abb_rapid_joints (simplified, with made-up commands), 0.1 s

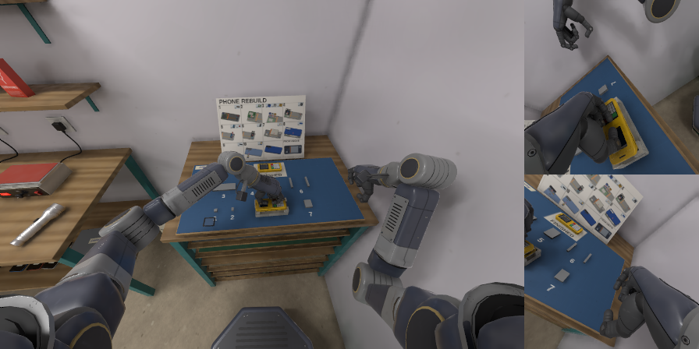R joints 31 32 -7 112 21 -109 -14, 469 -316 146, 0 1 -100, 100 6 0, 25, tips 16 19 107, 16 75 107, 6 43 74, -10 40 66, -21 39 59. L joints 19 59 -71 75 82 -68 -43, 489 -41 50, -1 -4 -100, -4 100 -4, 3, tips 18 -32 106, 19 -58 108, 6 -43 73, -10 -40 65, -21 -39 59. Torso joints 564. Base. Camera 114 -3 606, 69 -1 -72, -2 -100 0
T_ROB_R: MoveAbsJ [30.7,32.2,-6.8,112.1,20.9,-108.6,-13.9], v10, fine, tool0;
T_ROB_R: g_MoveTo 24.7;
T_ROB_R: Set_thumb [15.9,19.3,106.6];
T_ROB_R: Set_index [16.3,74.8,107.5];
T_ROB_R: Set_middle [6.5,43.1,74.4];
T_ROB_R: Set_ring [-9.9,40.4,65.8];
T_ROB_R: Set_little [-21.4,39.5,59.4];
T_ROB_L: MoveAbsJ [19.5,58.9,-71.5,74.7,81.6,-67.7,-43.3], v10, fine, tool0;
T_ROB_L: g_MoveTo 3.5;
T_ROB_L: Set_thumb [17.7,-32.3,105.9];
T_ROB_L: Set_index [18.6,-58.3,107.5];
T_ROB_L: Set_middle [6.5,-43.3,73.1];
T_ROB_L: Set_ring [-9.8,-39.9,65.1];
T_ROB_L: Set_little [-21.3,-38.8,58.6];
Set_torso [564.2];
Set_base [0.0,0.0,0.0];

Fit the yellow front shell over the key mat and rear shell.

T_ROB_R: g_MoveTo 25.2;
T_ROB_R: Set_thumb [15.8,19.2,106.6];
T_ROB_R: Set_index [16.3,74.9,107.4];
T_ROB_R: Set_middle [6.5,43.1,74.6];
T_ROB_R: Set_ring [-9.9,40.4,65.9];
T_ROB_R: Set_little [-21.2,38.7,59.5];
T_ROB_L: g_MoveTo 0.0;
T_ROB_L: Set_thumb [18.4,-35.5,104.4];
T_ROB_L: Set_index [19.3,-55.0,106.2];
T_ROB_L: Set_middle [6.5,-43.2,70.7];
T_ROB_L: Set_ring [-9.8,-39.9,62.7];
T_ROB_L: Set_little [-20.3,-38.8,56.2];
Set_base [0.1,-0.1,0.0];
